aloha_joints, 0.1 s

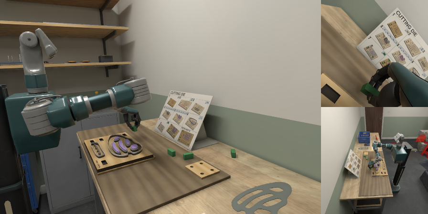R joints 101 7 -99 109 55 -91 97, 488 128 95, 12 -10 -99, 99 8 12, 12, tips 15 32 124, 24 59 125, 7 59 125, -10 43 56, -22 42 51. Torso joints 675. Base. Camera 105 -919 416, 47 86 -19, 87 -48 -5
[1.755, 0.128, -1.727, 1.903, 0.953, -1.592, 1.699, 0.13, 0.015, 0.032, 0.124, 0.024, 0.059, 0.125, 0.007, 0.059, 0.125, -0.010, 0.043, 0.056, -0.022, 0.042, 0.051, 0.675, 0.000, 0.000, 0.000]

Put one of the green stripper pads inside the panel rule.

[1.721, -0.058, -1.702, 1.802, 0.962, -1.713, 1.788, 0.00, 0.016, 0.048, 0.119, 0.023, 0.052, 0.122, 0.006, 0.049, 0.121, -0.010, 0.043, 0.056, -0.021, 0.041, 0.052, 0.675, 0.000, 0.000, 0.000]
